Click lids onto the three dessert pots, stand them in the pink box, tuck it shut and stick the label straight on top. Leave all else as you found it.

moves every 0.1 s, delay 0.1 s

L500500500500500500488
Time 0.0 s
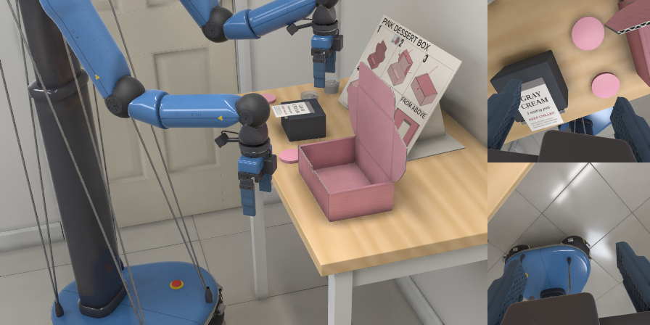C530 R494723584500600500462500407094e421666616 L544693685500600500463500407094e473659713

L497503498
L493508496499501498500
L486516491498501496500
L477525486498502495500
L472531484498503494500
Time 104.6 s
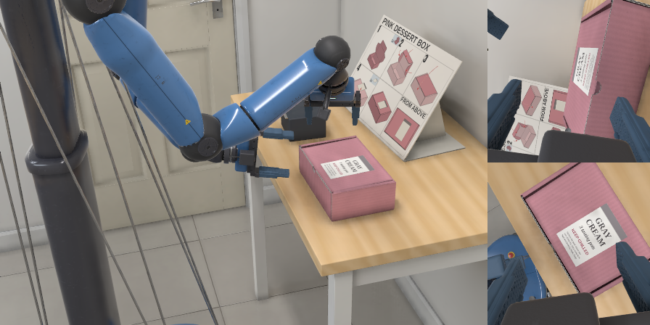C530 R540687613506589546599500486094e467665560 L516711617599513496487599497094e413670677

hold
hold
hold
hold
hold
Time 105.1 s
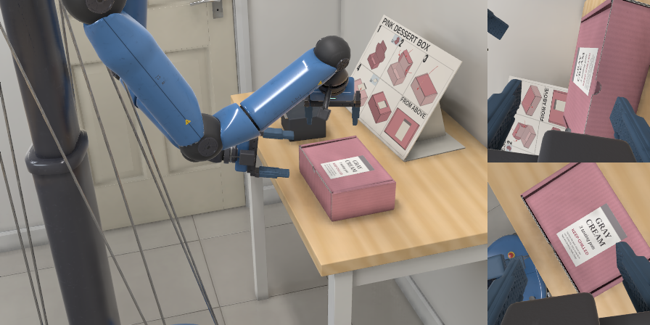C530 R540687613506589546599500486094e467665560 L516711617599513496487599497094e413670677

done
